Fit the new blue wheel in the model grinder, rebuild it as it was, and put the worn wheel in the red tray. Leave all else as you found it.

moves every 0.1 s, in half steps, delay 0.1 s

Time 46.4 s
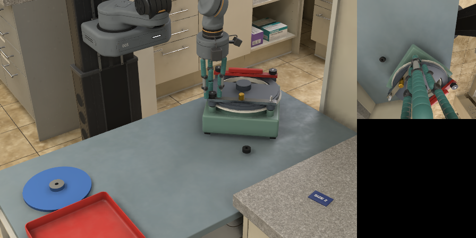C532 R524712628500600500412500548034e498598663

R500500500500620500500
R502500500498620500500
R500500500498620502500
R500500500500620502500
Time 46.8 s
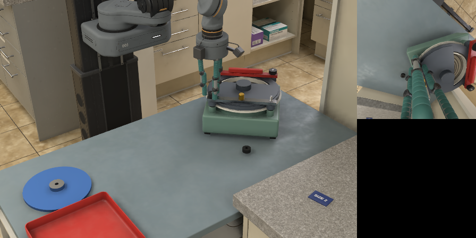C532 R524712628500600500493500600034e500599665

R500500500500620500500
R500500500498612500488
R500500500498572502500
hold
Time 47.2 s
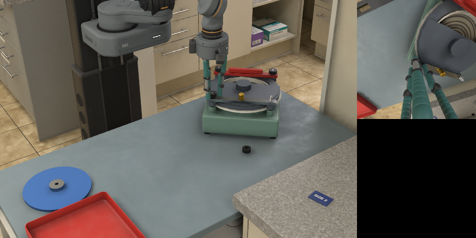C532 R524712628500600500564500577032e500600667

R500502502500504500500
R498500502
R498500502500498500495
R498500502502490500500
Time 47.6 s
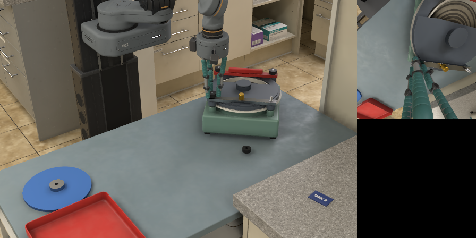C532 R524712628500600499573500569025e500600667

R498500502502450500500
R498500502502406500500
R498500502500382500500
R498500502500378500500
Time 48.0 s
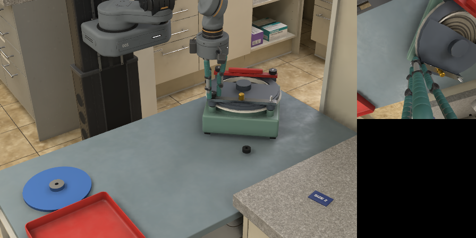C532 R524712628500600499535500594025e500599666

R498500502502378500500
R498500500502378500500
R498500500502378500500
R498500500502378500500
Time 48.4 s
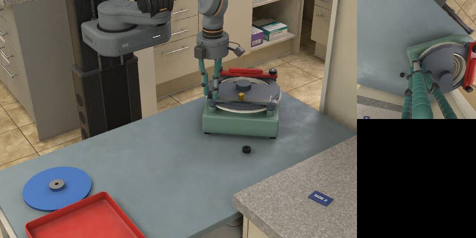C532 R524712628500600499458501591025e499598664

R498500500502378500500
R498500500502378500500
R498500500502380500500
R498500500502380500500
